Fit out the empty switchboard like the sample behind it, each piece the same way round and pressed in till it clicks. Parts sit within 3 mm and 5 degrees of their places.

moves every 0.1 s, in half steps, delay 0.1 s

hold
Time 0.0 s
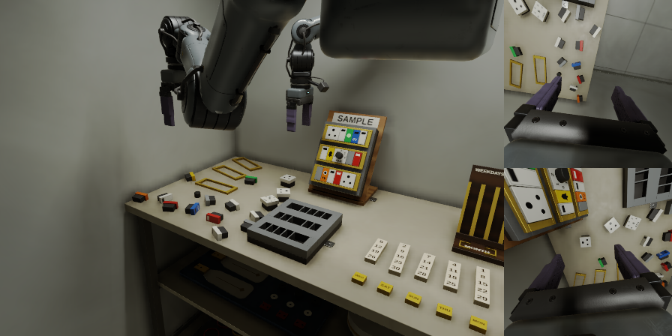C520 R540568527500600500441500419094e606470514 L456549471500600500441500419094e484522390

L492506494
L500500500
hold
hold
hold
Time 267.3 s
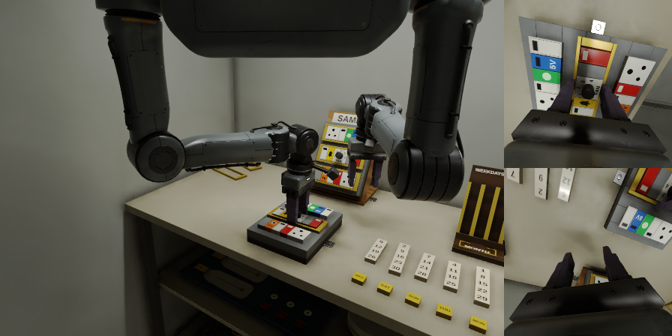C520 R578595468500600500401500511055e569550378 L531613455500600500441500419049e452551410

hold
hold
hold
L500506500
L500512500
L500512500
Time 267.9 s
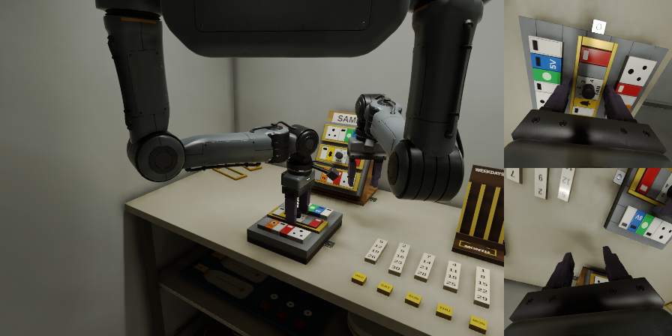C520 R578595468500600500401500511055e569550378 L531613455500600500441500419062e452551410

L500508500
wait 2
L500500500500500500460
L500500500500500500460
L500500500500500500460
hold
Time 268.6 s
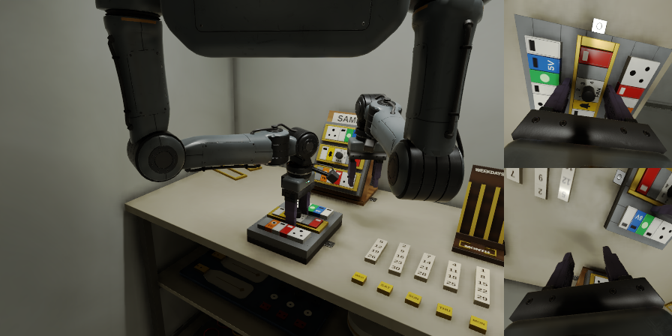C520 R578595468500600500401500511055e569549378 L531615455500600500441500419062e452551410

L500500500500500500490
L500500500500500500490
L500500500500500500490
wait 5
L500498500
L500496500
hold
hold
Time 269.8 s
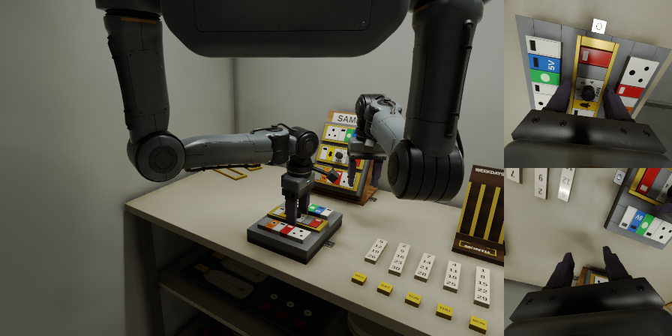C520 R578596468500600500401500511055e569549378 L531614455500600500441500419058e452551410

hold
L500496500
L500494500
L500496500
hold
L500504500
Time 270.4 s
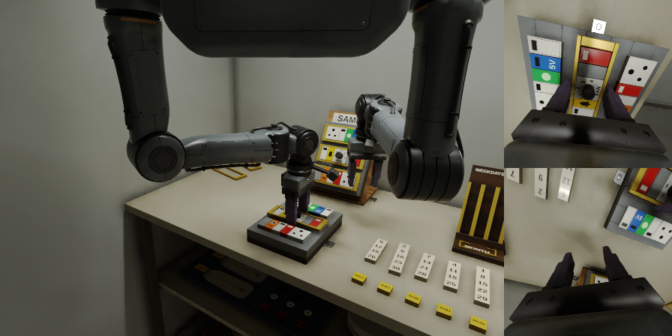C520 R578596468500600500401500511055e569549378 L531613455500600500441500419058e452551410

L500508500500500500510
L500506500500500500504
hold
hold
hold
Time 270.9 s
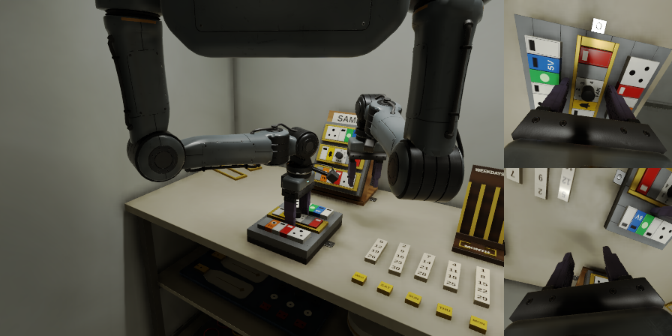C520 R578596468500600500401500511055e569549378 L531615455500600500441500419068e452551410

hold
hold
L500494500
L500490500
L500488500
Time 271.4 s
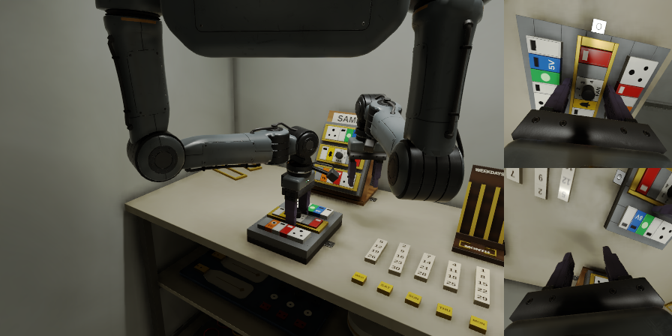C520 R578596468500600500401500511055e569550378 L531614455500600500441500419062e452551410

L500488500
hold
hold
L500500500500500500487
hold
hold
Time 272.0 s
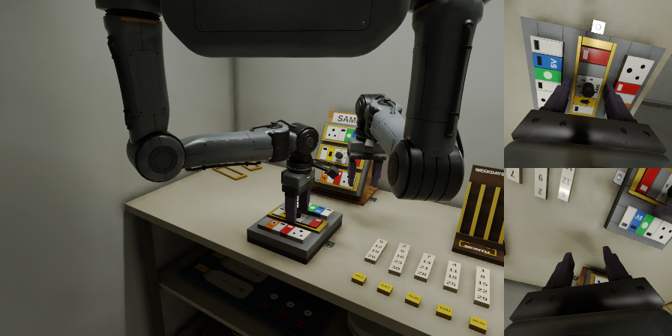C520 R578596468500600500401500511055e569549378 L531612455500600500441500419062e452551410

hold
hold
hold
hold
L500508500
L500518500
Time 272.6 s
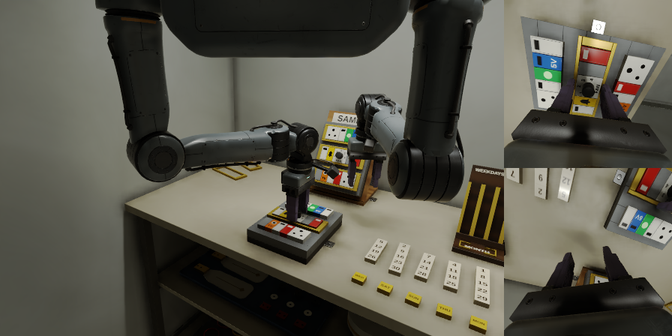C520 R578596468500600500401500511055e569549378 L531612455500600500441500419049e452551410

L500524500
L500528500
L498530498
L498528498
L498520498
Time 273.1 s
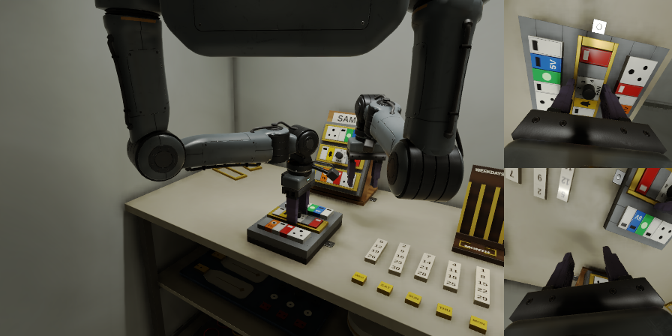C520 R578596468500600500401500511055e569549378 L531613455500600500441500419049e453551410

L498510498
hold
L500508498
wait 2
L500502498
L500496498500500500513
